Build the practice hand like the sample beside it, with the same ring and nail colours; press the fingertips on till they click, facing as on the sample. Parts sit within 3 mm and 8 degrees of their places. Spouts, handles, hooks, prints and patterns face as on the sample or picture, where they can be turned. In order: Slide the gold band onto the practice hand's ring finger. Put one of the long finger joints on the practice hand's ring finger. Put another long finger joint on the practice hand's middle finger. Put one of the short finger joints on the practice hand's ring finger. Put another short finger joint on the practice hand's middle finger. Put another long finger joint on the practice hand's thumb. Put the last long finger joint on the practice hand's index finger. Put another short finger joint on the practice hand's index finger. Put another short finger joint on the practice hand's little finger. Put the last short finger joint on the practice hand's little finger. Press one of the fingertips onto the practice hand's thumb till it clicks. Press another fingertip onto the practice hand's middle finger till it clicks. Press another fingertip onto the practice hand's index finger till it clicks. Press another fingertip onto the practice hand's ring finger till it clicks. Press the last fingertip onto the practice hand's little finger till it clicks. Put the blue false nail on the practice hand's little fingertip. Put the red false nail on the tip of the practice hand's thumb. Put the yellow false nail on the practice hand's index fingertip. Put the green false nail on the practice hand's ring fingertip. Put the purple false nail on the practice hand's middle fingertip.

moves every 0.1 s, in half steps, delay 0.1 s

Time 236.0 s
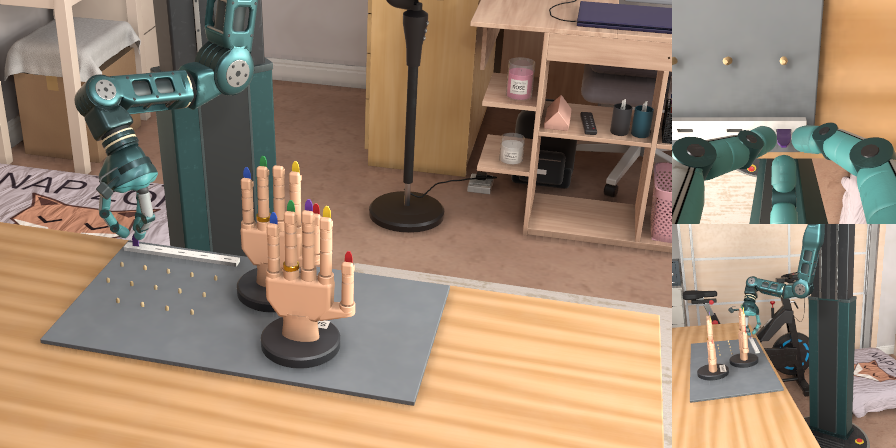C528 R410719653500600500429500570015t500485653i514508652m487508653e454662712

hold
hold
Rt500503500i498499500m503498500
Rt500505500i496498500m505497500
Rt500505500
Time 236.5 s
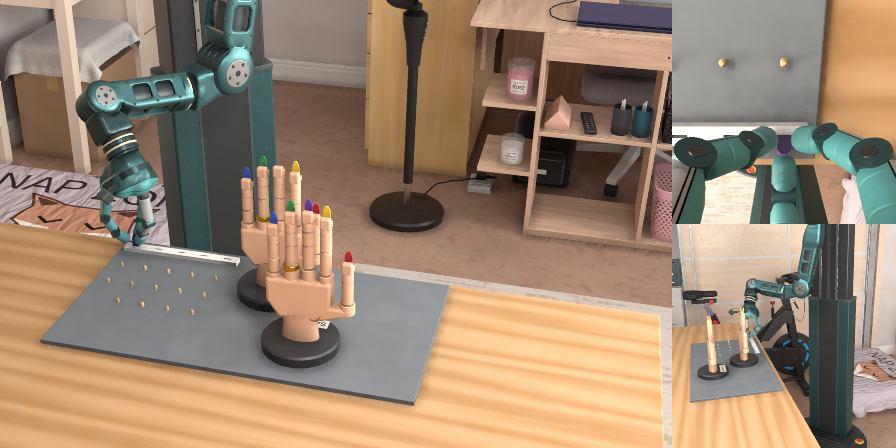C528 R410721653500600500429500570012t500486653i513508652m488507653e454662712

Rt500505500i496498500m505497500
Rt500505500i496498500m505497500
Rt500501500i496497500m501499500
Rt500503498i496498498m504497497
Rt500506496i493496495m509495494
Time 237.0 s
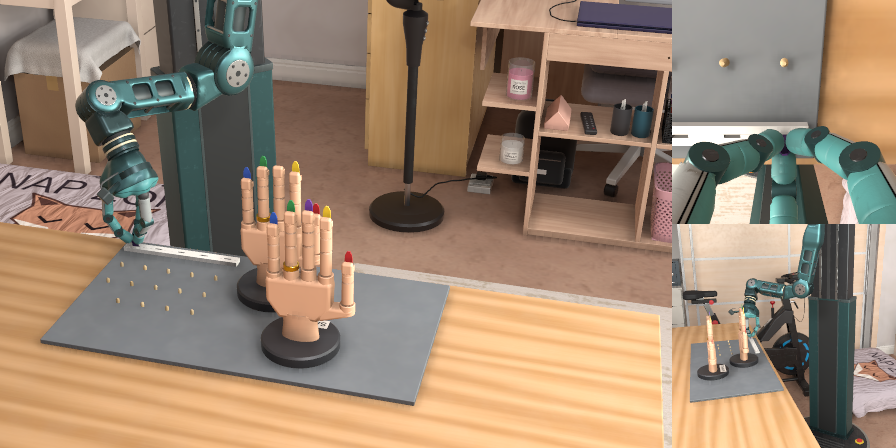C528 R410721653500600500429500570004t500490653i509505653m491505654e454662712

hold
R504502500t500505498i495497497m507496496
Rt500504498
hold
Ri495497497
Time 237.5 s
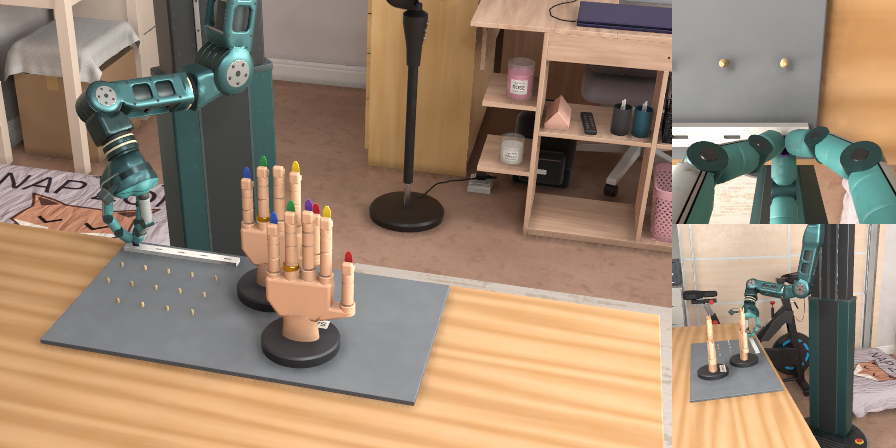C528 R411721653500600500429500570002t500491652i509505652m492505653e454662712

R504500502t500505498
R504492502i494497497
R504480500t500505497m508495495
R506458500
R512438498i494497496
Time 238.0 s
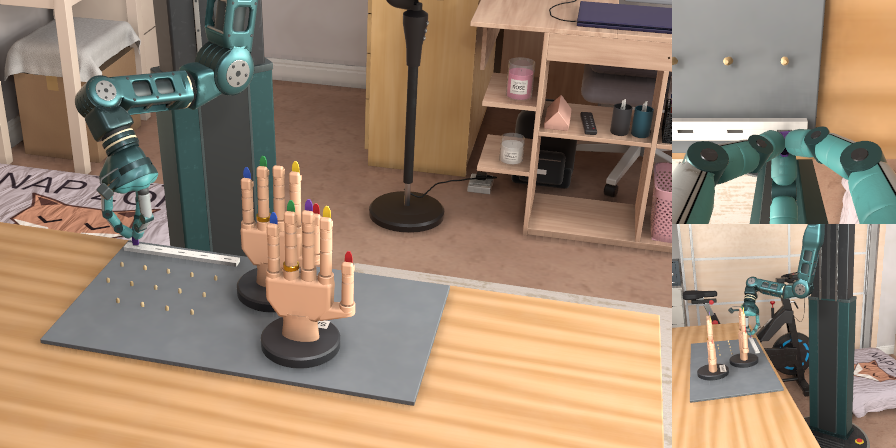C528 R411718653500600500429500570002t500492652i509505652m492504653e454662712

R524428496
R538428494t500506497i493496496m509495495
R556434491
R572440487
R586444485
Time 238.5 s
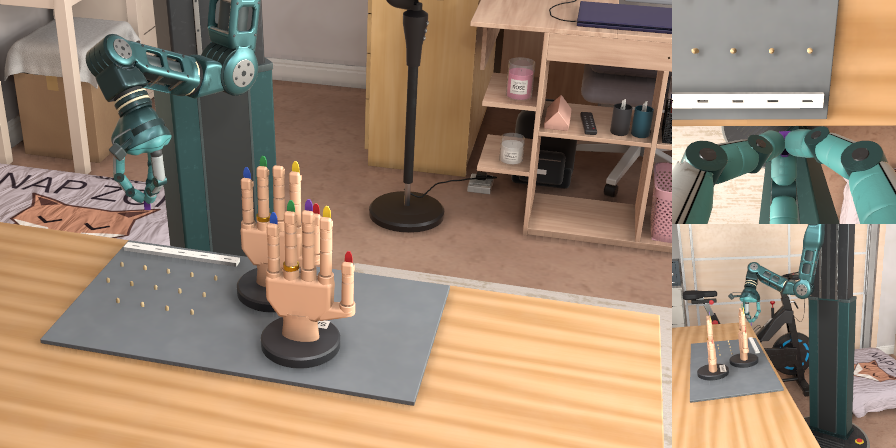C528 R420698651500600500429500570002t500492652i509505652m492504653e456662712

R594446485
R596448483
R596450483
R596450483
R594448483502502498500
